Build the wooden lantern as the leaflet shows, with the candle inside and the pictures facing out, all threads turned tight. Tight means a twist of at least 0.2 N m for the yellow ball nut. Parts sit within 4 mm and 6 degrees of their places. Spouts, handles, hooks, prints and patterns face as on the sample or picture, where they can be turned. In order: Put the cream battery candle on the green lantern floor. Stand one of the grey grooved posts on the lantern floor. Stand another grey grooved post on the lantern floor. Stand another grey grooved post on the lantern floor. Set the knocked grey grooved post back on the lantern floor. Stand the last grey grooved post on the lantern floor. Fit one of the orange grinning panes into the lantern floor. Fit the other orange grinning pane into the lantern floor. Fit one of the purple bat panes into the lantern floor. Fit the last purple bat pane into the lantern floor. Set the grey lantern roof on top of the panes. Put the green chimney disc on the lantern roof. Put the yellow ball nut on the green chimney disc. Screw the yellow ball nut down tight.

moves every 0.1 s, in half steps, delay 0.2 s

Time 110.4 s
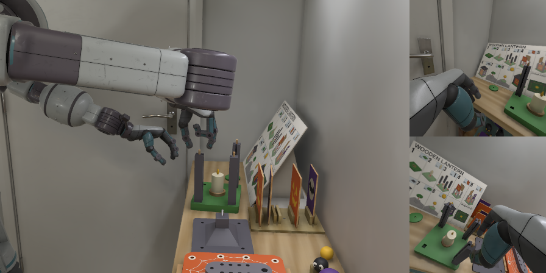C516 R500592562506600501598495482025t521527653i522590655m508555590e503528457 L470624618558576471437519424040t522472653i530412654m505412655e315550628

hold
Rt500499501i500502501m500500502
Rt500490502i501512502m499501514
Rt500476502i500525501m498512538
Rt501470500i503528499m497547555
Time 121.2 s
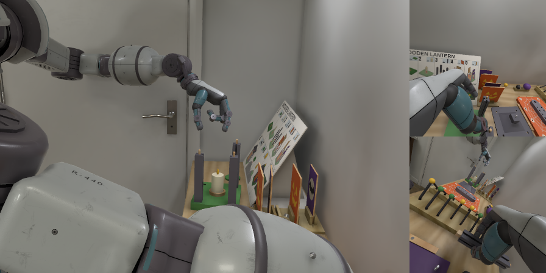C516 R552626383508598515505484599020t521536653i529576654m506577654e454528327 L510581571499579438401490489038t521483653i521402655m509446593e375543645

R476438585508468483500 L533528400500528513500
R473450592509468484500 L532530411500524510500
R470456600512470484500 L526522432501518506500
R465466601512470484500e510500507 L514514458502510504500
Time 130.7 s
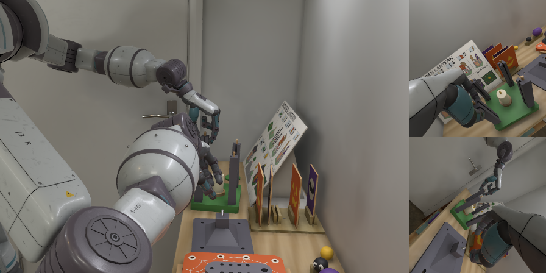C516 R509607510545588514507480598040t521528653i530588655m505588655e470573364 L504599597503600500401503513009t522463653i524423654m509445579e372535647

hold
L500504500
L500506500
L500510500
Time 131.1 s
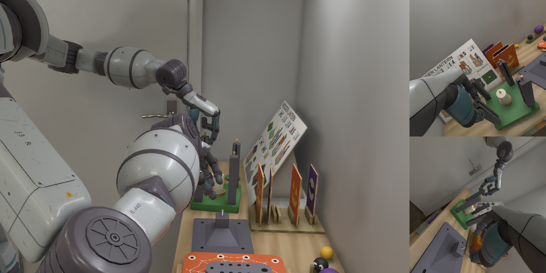C516 R509607510545588514507480598040t521528653i530588655m505588655e470573364 L504600596503600502401503512009t522463653i524423654m509445579e372537647

L500510500
L500508500
L500508500
hold
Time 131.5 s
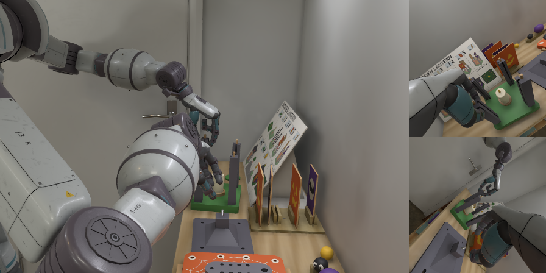C516 R509607510545588514507480598040t521528653i530588655m505588655e470573364 L504602596503600502401503512009t522463653i524423654m509445579e372537646

hold
hold
L502510501t503480494i502518494
L502518501500498500500t503477493i502521493
L500522500500496500500i503521493
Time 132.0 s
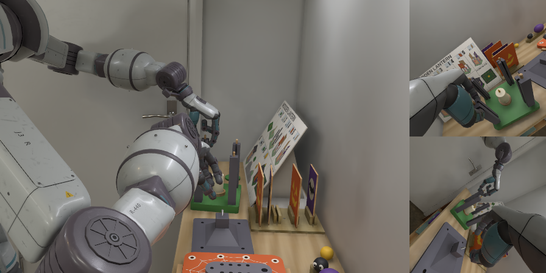C516 R509607510545588514507480598040t521528653i530588655m505588655e470573364 L504602596503600502401503512009t522463653i524423654m509445579e372538646

L499522502500494500500
L499524502
L499524502502496501500
L499522502
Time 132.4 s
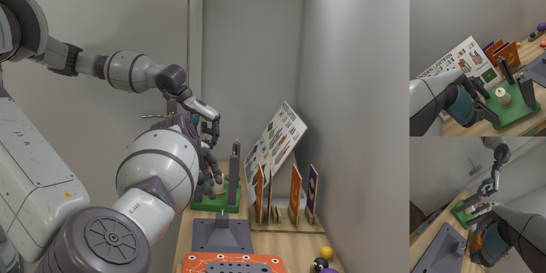C516 R509607510545588514507480598040t521528653i530588655m505588655e470573364 L504604596503600502400503508008t522462653i524423654m509445579e373539646

L499520502
L499520502499500502500t502478493
hold
hold
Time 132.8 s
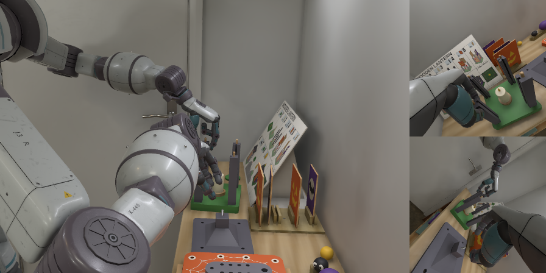C516 R509607510545588514507480598040t521528653i530588655m505588655e470573364 L504605596503600502400503507008t521462653i524423654m509445579e373540646

R503498502 L500510503t502484495i503516495
L500500503t501494499i501506499
R503498502 L500498503t500501500i499500500
Li500499500
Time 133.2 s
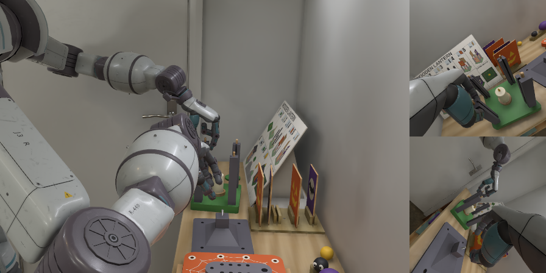C516 R509607510545588514507480598040t521528653i530588655m505588655e470573364 L504605596503600502400503507008t521462653i524422654m509445579e373540646

Li500499500
L498496499t500500499i500499500
L500476500t500502500i499497500
L500454500t500507500i499493499m500501504
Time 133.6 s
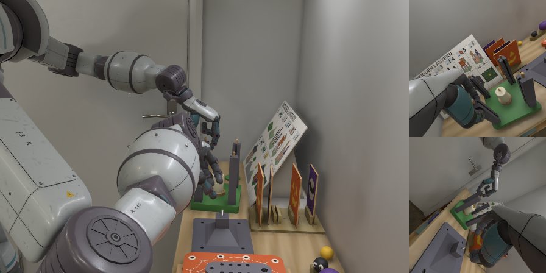C516 R509606510545588514507480598040t521528653i530588655m505588655e470573364 L504605596503600502400503507011t521464653i524420655m509445579e373539646

L500446500t500508501i499491500m500500507
L500452497i499494500m500500507
L501470498m500500508
L500490500m500500507
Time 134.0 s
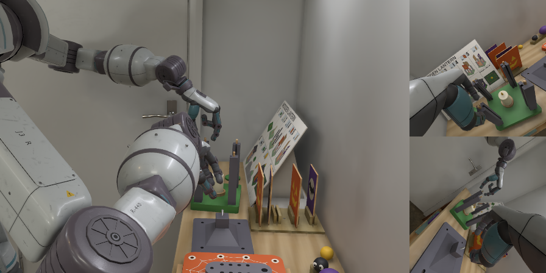C516 R509606510545588514507480598040t521528653i530588655m505588655e470573364 L504596596503600502400503507022t521471653i523412654m509445584e372536647

Lm500500503
Lm500500502
hold
Lt500504501i500494502m499500506
Lt500516502i502481502m499496525
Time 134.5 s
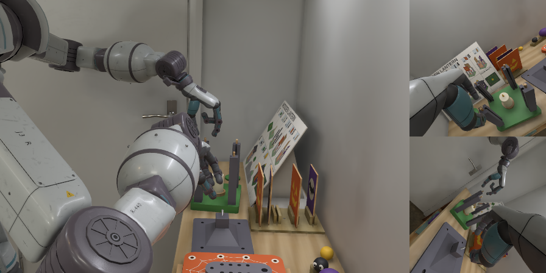C516 R509606510545588514507480598040t521528653i530588655m505588655e470573364 L504593596503600502400502507024t521473653i522411654m509446591e373535647

Lt500530501i505470501m497470551
Lt501534498i505472499m497442553
Lt501524496i506479496m499432533
hold
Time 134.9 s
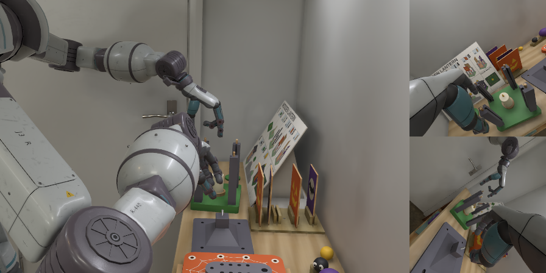C516 R509606510545588514507480598040t521528653i530588655m505588655e470573364 L504593596503600502400502507068t521496656i525385657m506431634e373535647

Li502494498m501478500
hold
Lm500497500
hold
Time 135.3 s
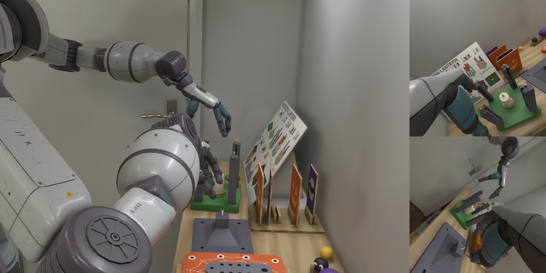C516 R509606510545588514507480598040t521528653i530588655m505588655e470573364 L504593596503600502400502507119t522513652i530375655m506371654e373535647

L505500494t500492502i500500499m500504500
L517494480t500489502i500504500m500508500
L532490464t500487501i500506499m500510500
L547484450500500497500t499488500i500504498m500510500
L557482440t499490500i500503498m500510500
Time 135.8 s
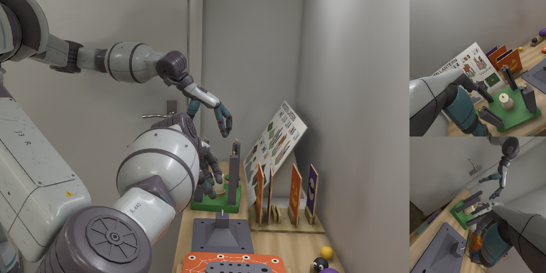C516 R509606510545588514507480598040t521528653i530588655m505588655e470573364 L506592594503600502400503507110t522507653i529380656m506374654e375537646

L563484440500498497500t500491500i500504499m500511500
L566486439500498497500t500490500i500507500m500511500e582550467
L566490442t500490500i500510500m500511500
L568490443501500496500t500491500i500511500m500511500
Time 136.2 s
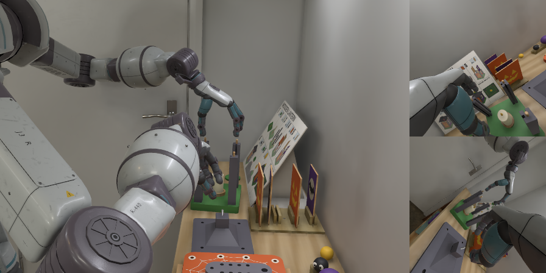C516 R509606510545588514507480598040t521528653i530588655m505588655e470573364 L517589583504600501400504507086t521493654i529385655m506387654e389550641

L568498443498498496500t500492500i500511500m500511500
L569496444498498496500t500492500i500510500m500511500
L571496446499500494500t500492500i500510500m499511500
L570500447501500496500t500491500i500511500m499511500
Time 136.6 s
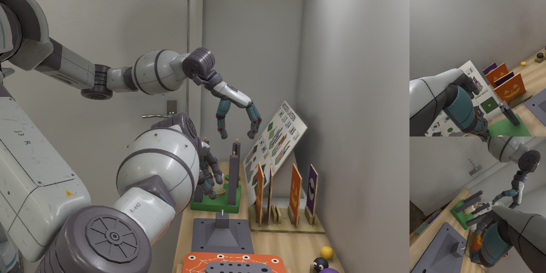C516 R509607510545588514507480598040t521528653i530588655m505588655e470573364 L531587571506600501400506506061t521482654i529398655m506402655e407559633

L570502447501498496500t500491500i501511500m500511500
L570504447t500490500i501511500m500507500
L570506447499500494500t500490500i500511500m500505500
L571508448t500496500i500505500m500504500
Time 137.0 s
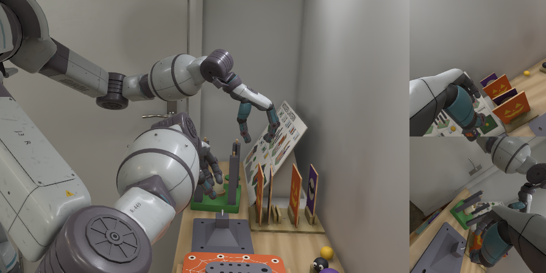C516 R509606510545588514507480598040t521528653i530588655m505588655e470573364 L547587559508600500400508505037t521471654i530412655m506416655e423565622

L570514447499498494500m500501500
L567520450t500495498i500503499m500503499e554510451
L562532454499500494500t500499500i500501500m500501500
L549540464t500497500i500502500m500501500
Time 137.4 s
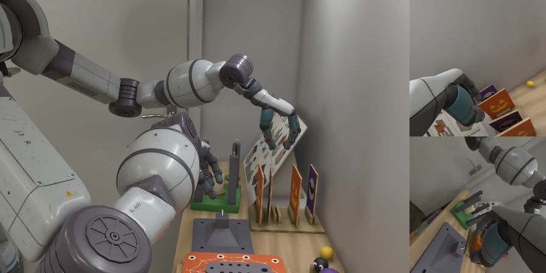C516 R509606510545588514507480598040t521528653i530588655m505588655e470573364 L564589546511599500401511504022t521464654i530421655m506421655e439568608

L530540480t501494498i500504499m500502499
L512532494500498497500t500499500i500501500m501500500
L501522498t500502500i500499500m500499500
Lm500499501
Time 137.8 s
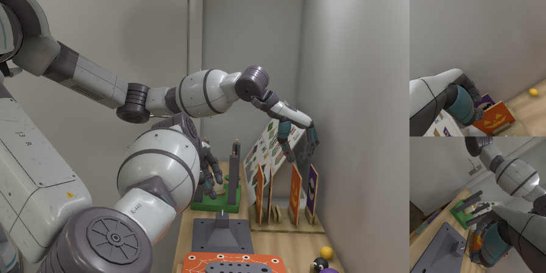C516 R509606510545588514507480598040t521528653i530588655m505588655e470573364 L573595540513599500401513505016t522459653i530424654m506423654e444571602

L499502502
hold
L500502500
hold
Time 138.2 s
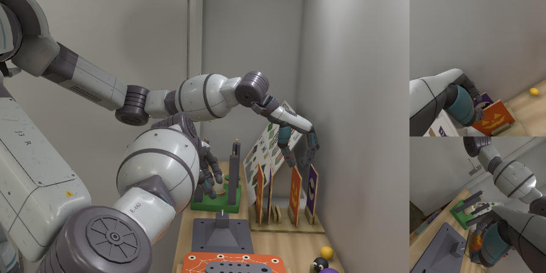C516 R509606510545588514507480598040t521528653i530588655m505588655e470573364 L573598540514599499401514504018t522461653i530423654m506422655e443572601

hold
L500518500
L499536502
L497546500500502500500
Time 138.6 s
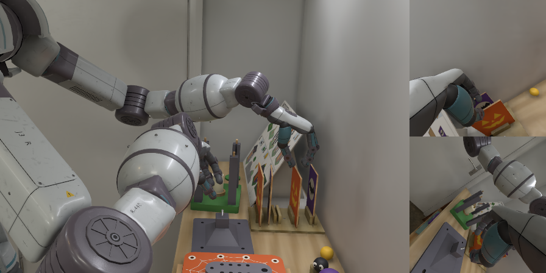C516 R509606510545588514507480598040t521528653i530588655m505588655e470573364 L573598540514599499401514504018t522461653i530423654m506422655e443572601

L499538502
L502522501
L500508500
hold
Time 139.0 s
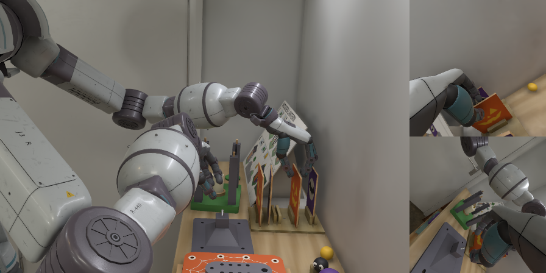C516 R509606510545588514507480598040t521528653i530588655m505588655e470573364 L573607540514599499401514505018t522461653i530423654m506422655e441575601

hold
Lt500499500i500501500m500502499
L500498500t500496500i500504500m500506499
Lm500505500
Lt500496500i500504500m500504500
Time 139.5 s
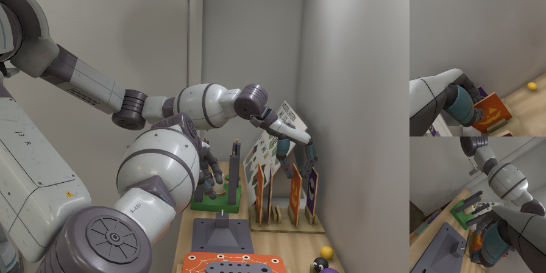C516 R509606510545588514507480598040t521528653i530588655m505588655e470573364 L572607540514599499401514505017t522461653i530423654m506424654e441576600

Lt500497500i500504500m500504500
Lt500497500i500504500m500505500
Lt500497500i500504500m500505500
Lt499497500i500504500m500505500
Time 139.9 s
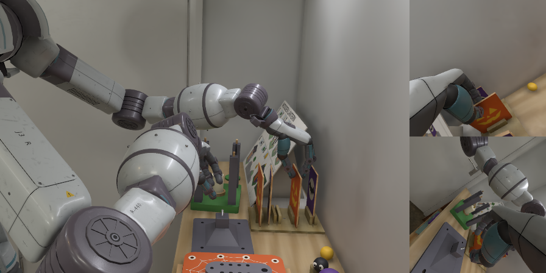C516 R509606510545588514507480598040t521528653i530588655m505588655e470573364 L572607540514599499401514505006t522456653i530429654m506430654e441576600

Lt499501500i500505500m500501500
L500496500t500499500i500501500
L500480500t501493498i500503499m500502499
L502460501t502485496i499506497m500505498
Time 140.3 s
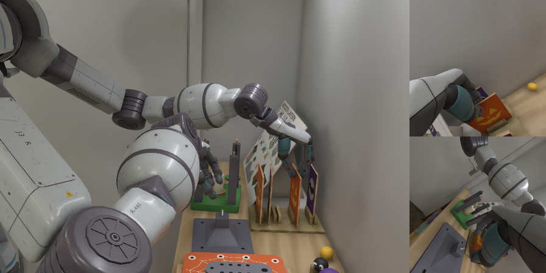C516 R509606510545588514507480598040t521528653i530588655m505588655e470573364 L572607540514599499401514505002t521456653i530433655m506433655e441576600

L502444501t502482494i499509496m500506497e513474510
L498438499e514470511
L491424498i500511496m501507497
L485410496500500503500
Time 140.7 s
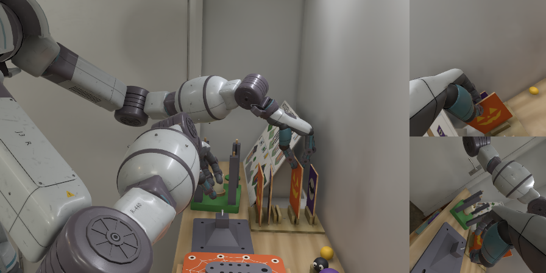C516 R509606510545588514507480598040t521528653i530588655m505588655e470573364 L573598540514599499401514505000t522453653i529433654m505434654e443573601

L474400495500502507500
L464400495499502514500
L452406497500502520500
L444410498502504521500e521446516
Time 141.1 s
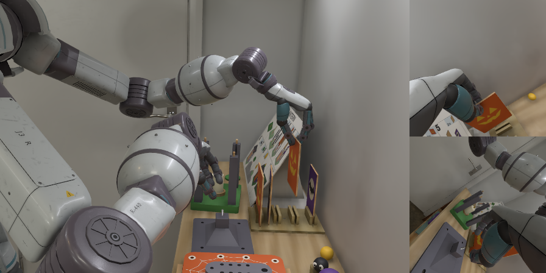C516 R509606510545588514507480598040t521528653i530588655m505588655e470573364 L568579539511599499401511505000t522453653i530433654m506434655e446566604

L435416504502504521500e513448520
L429420512502504521500e506452522
L428428526502504521500
L429436542502504521500
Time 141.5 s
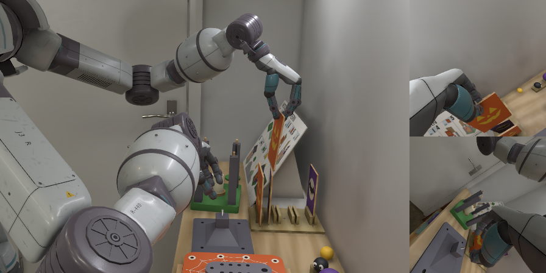C516 R509606510545588514507480598040t521528653i530588655m505588655e470573364 L555561540497600500400497507000t522453653i530433654m506434655e449555607

L436448562502502521500
L444458578500502523500
L453472590500504523500e464452551
L455482594502504521500e454444558
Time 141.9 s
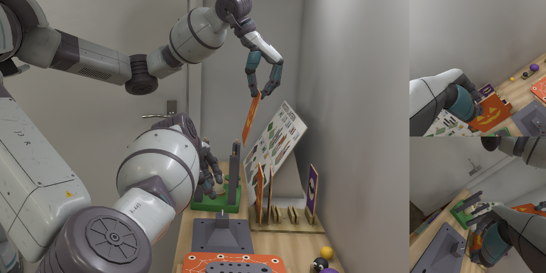C516 R509606510545588515507480598040t521528653i530588655m505588655e470573364 L540548550484599502402483509000t522453653i530433654m506434655e447547614

L449504592502502521500e448464553
L446528579502502521500e441474548
L454562558502502521500e446484539
L467578538502504517500e459500524
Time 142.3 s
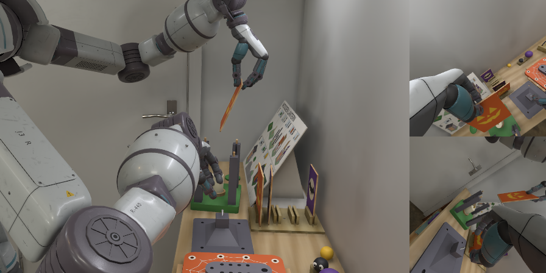C516 R509606510545588514507480598040t521528653i530588655m505588655e470573364 L529547569469595503406469511000t522453653i530433654m506434655e438538625

L482580517502502514500e478518509
L496562505502502511500
L503530500
L501514498
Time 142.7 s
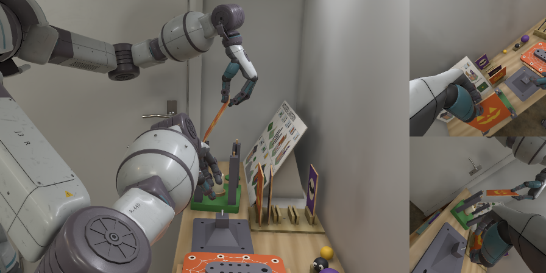C516 R509607510545588514507480598040t521528653i530588655m505588655e470573364 L523563576457590506411457513000t522453653i530433654m506434655e429539630

hold
hold
L500500500
hold
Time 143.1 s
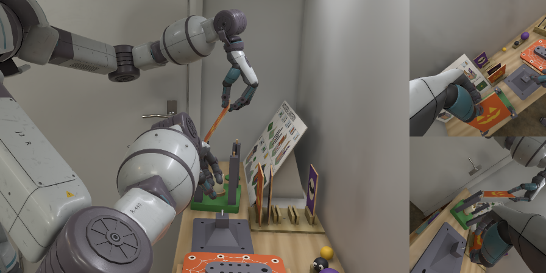C516 R509606510545588514507480598040t521528653i530588655m505588655e470573364 L523565576457590506411457513000t522453653i530433654m506434655e429540630

hold
hold
hold
L497508500498506499500
L494518501498510499500
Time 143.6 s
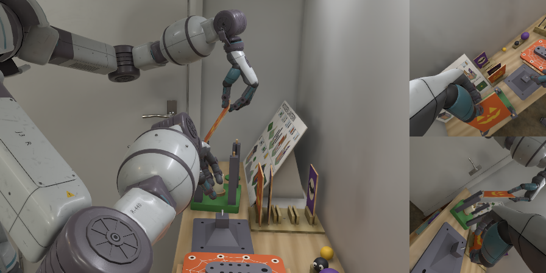C516 R509606510545588514507480598040t521528653i530588655m505588655e470573364 L523565576457590506411457513000t522453653i530433654m506434655e429540630

L494518501
L496512499
L498508499
L500508500
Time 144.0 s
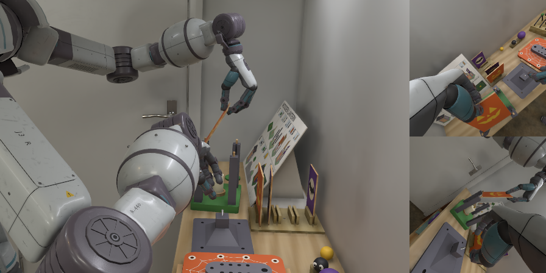C516 R509607510545588514507480598040t521528653i530588655m505588655e470573364 L522568576458590507411457517000t522453653i530433654m506434655e427541630

L502504501498500499500
L499502502499502494500
L490496503500500487500
L478490503497500480500
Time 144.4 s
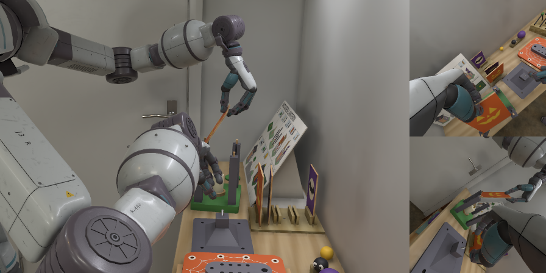C516 R509606510545588514507480598040t521528653i530588655m505588655e470573364 L522569576458591507411458517000t522453653i530433654m506434655e427542631

L466484505496500475500
L460484507494500471500
L458486506496500469500
L457488508496500469500
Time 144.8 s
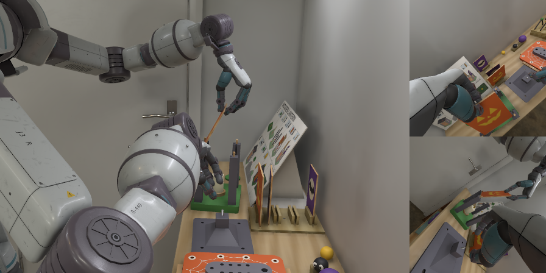C516 R509606510545588514507480598040t521528653i530588655m505588655e470573364 L519567576470595506406470518000t522453653i530433654m506434655e417542635

L455490506494500471500
L455494506494500471500
L456496505495500474500
L462498504496500479500
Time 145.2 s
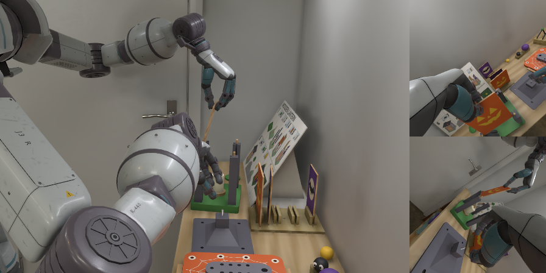C516 R509606510545588515507480598040t521528653i530588655m505588655e470573364 L510565578492600503402492519000t522453653i530433654m506434655e397538643

L478500503497500488500
hold
hold
hold
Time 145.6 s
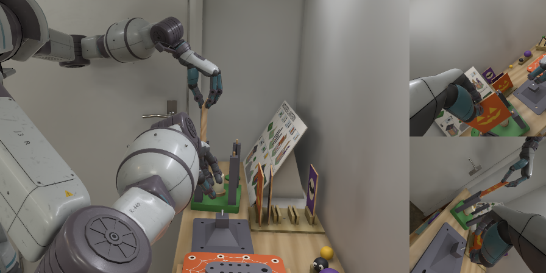C516 R509606510545588515507480598040t521528653i530588655m505588655e470573364 L503564578508600500402508519000t522453653i530433654m506434655e380531647

hold
hold
hold
hold
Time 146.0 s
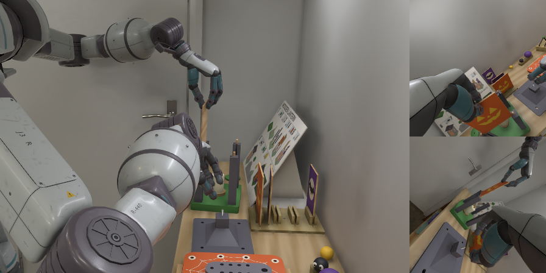C516 R509607510545588514507480598040t521528653i530588655m505588655e470573364 L504565579508600500402508519000t522453653i530433654m506434655e379531647

L493506502500500497500
L488508503500500493500
L488504503
hold
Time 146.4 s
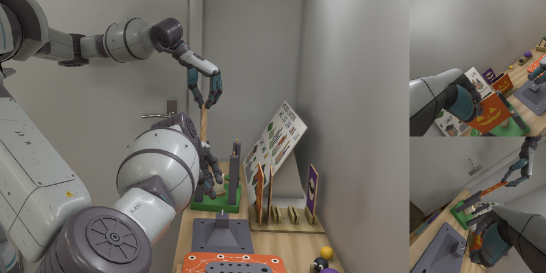C516 R509607510545588514507480598040t521528653i530588655m505588655e470573364 L503565579508600500402508519000t522453653i530433654m506434655e378530648

hold
hold
hold
hold
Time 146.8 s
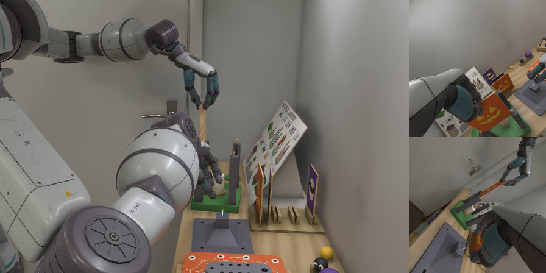C516 R509606510545588514507480598040t521528653i530588655m505588655e470573364 L502565579511599500402511519000t522453653i530433654m506434655e375528648

L501514498499500502500
L504532495499500504500t500484494i499510496
L505554496
L503564500502500501500
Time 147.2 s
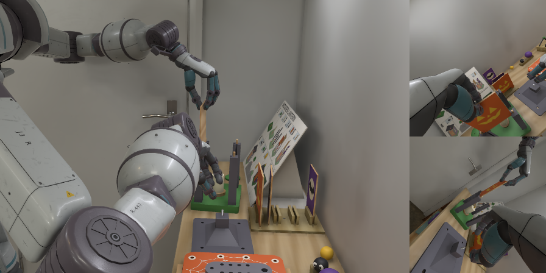C516 R509606510545588514507480598040t521528653i530588655m505588655e470573364 L502566579511599499402511519000t522453653i530433654m506434655e375528648

L499572502
L499572502
L500576500
L500574500e498516496
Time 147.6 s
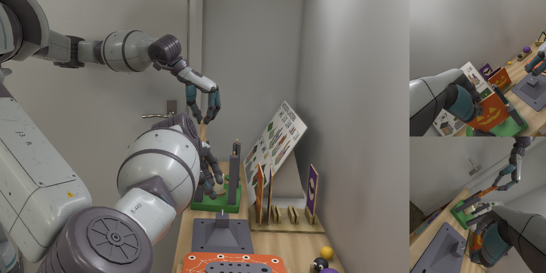C516 R509607510545588514507480598040t521528653i530588655m505588655e470573364 L503579579509600500402509519000t522453653i529433654m506434655e376533647

L500570500
L502560501
L500546500
L500530500
